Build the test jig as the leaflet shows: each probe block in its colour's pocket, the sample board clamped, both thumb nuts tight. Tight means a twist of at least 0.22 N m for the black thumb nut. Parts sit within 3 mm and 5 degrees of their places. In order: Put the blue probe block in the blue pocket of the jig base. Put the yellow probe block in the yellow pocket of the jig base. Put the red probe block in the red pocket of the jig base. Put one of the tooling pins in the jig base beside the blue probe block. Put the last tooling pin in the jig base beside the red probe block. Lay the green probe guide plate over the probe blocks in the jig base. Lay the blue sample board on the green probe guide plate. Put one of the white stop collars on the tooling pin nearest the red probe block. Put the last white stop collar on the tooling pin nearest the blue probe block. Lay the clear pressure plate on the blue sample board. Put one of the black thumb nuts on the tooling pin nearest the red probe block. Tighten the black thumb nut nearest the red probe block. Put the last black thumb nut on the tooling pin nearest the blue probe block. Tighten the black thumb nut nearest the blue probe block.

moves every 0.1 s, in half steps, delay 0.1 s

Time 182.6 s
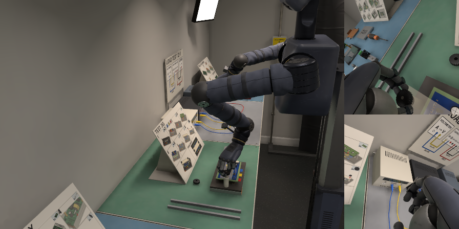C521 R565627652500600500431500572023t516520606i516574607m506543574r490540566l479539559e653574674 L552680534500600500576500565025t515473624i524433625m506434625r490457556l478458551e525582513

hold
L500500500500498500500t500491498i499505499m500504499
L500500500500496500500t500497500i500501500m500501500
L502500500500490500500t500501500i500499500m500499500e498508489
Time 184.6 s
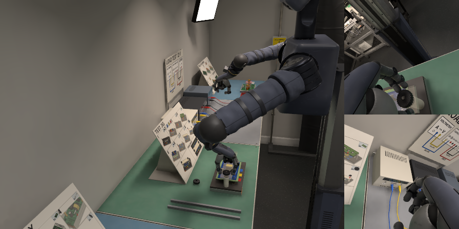C521 R565627652500600500431500572023t516520606i516574607m506543574r490540566l479539559e653574674 L551679534500600499400500491037t515479625i524428626m506427626r490460566l479460559e530598465

L502500500502394500500
L504498501502400500500
L506498501502406500500e552510429
L506498501502412500500e572534434
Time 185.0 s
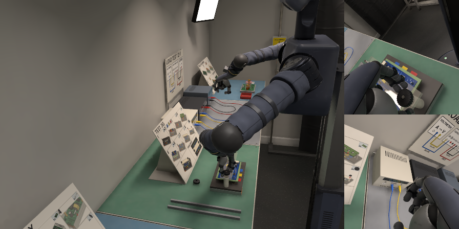C521 R565627652500600500431500572023t516520606i516574607m506543574r490540566l479539559e653574674 L551679533501600499436500423037t515479625i524428626m506427626r490460566l478461560e537596447

L504500501502418502500e582550442
L504500501502420502500
L504500501500416502500
L504498503500412502500
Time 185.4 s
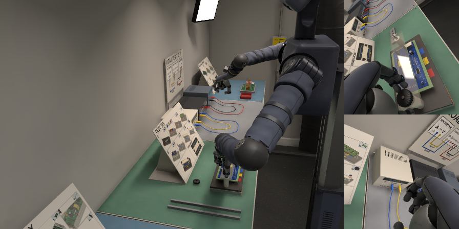C521 R565627652500600500431500572023t516520606i516574607m506543574r490540566l479539559e653574674 L552679533502600499494500400037t515479625i524428626m506427626r490460566l478461560e552605435

L501498504501406504500
L501498506501398504500
L501496504499392504500
L501496504499390504500
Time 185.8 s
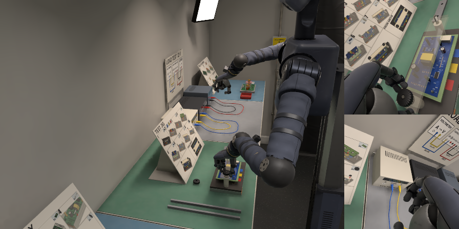C521 R565627652500600500431500572023t516520606i516574607m506543574r490540566l479539559e653574674 L552680533502600500560499420037t515479625i524428626m506427626r490460566l478461560e572619434

L499496504499390504500
L499498504498390502500e595576610
L499498504498390502500
L501496504498390502500e570550634
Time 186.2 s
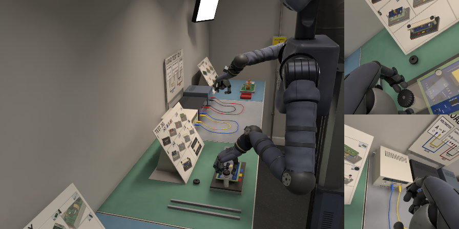C521 R565627652500600500431500572023t516520606i516574607m506543574r490540566l479539559e653574674 L552679534501600501599499488037t515479625i524428626m506427626r490460566l478461560e594637451

L501496504498400502500
L501496504498420502500
L502498502498448502500
L500502502498476500500
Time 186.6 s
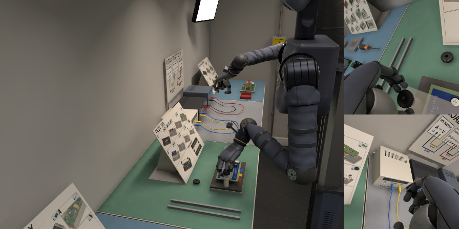C521 R565627652500600500431500572023t516520606i516574607m506543574r490540566l479539559e653574674 L552679534500600501582499557037t515479625i524428626m506427626r490460566l478461560e607644475

L500504500
hold
hold
hold
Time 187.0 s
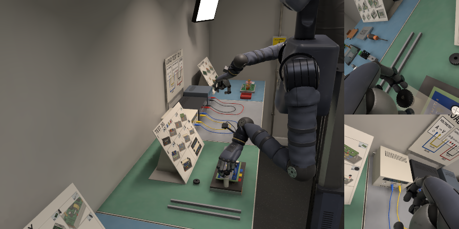C521 R565627652500600500431500572023t516520606i516574607m506543574r490540566l479539559e653574674 L552680534500600500576500565037t515479625i524428626m506427626r490460566l478461560e608645479

hold
Lt500494500i500507500m500506500
hold
Lt500494500i500507500m500506500
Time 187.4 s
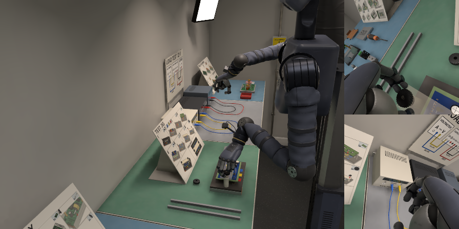C521 R565627652500600500431500572023t516520606i516574607m506543574r490540566l479539559e653574674 L552680534500600500576500565031t515476625i524431626m506430626r490460566l478461560e608645479

Lt500495499i500502499m500506499
Lt500497499i499504499m500502499
Lt501491498i499507498m500504498r500500499l501500498
Lt501489497i499508498m500505497r500500497
Lm500505498l501499497
L500500500500516500500r500500497
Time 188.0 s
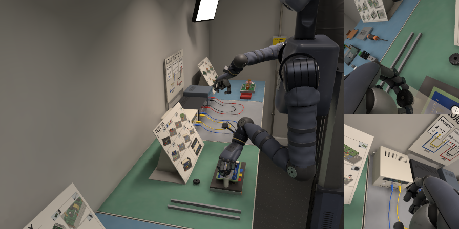C521 R565627652500600500431500572023t516520606i516574607m506543574r490540566l479539559e653574674 L552680534500600500576500565025t515473624i524433626m506434625r490460565l479461558e608645479

L500500500500546502500r500500497l501500497e477492441
L500498500500576500500l500500498
L500498500500596500500r500500497l500500498
L500500500502606500500l500500498e434458375
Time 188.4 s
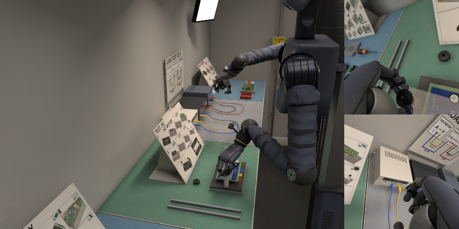C521 R565627652500600500431500572023t516520606i516574607m506543574r490540566l479539559e653574674 L552680534500600500595500530025t515473624i524434626m506433625r490460561l479460555e601642462

L500500500502610500500r500499497l500499498
L500498500500610498500t501489497i499508498m500505498l500499498
L502498500500608498500t501487497m500506498r500499498l500499498e400418407
L502500500502608498500t501486497i498509498m500507498r500499498
